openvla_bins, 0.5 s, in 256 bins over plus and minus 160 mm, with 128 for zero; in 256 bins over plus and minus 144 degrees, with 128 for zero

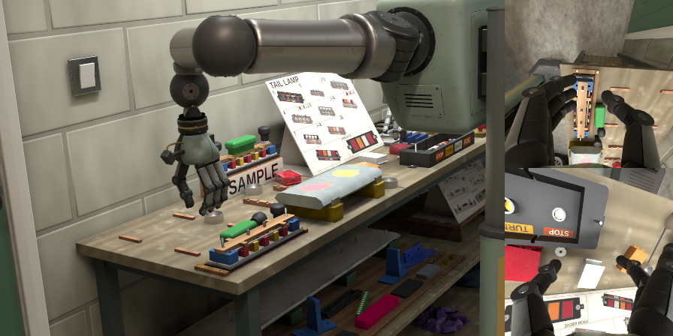R 461 -102 2299, -4 100 2, -39 0 -92, 86, tips 0 -53 145, 23 103 129, 0 51 147, -23 101 131. L -107 69 1494, 7 96 26, -79 -11 61, 38, tips 0 29 145, 23 -27 147, 0 -27 147, -23 -26 146. Base. Camera 585, -6 -97 -25

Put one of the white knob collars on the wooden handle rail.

128 136 130 128 128 128 174 128 128 128 128 128 128 128 128 128 128 128 128 128 128 128 128 128 128 76 128 128 128 128 128 128 128 128 128 128 128 128 128 128 128
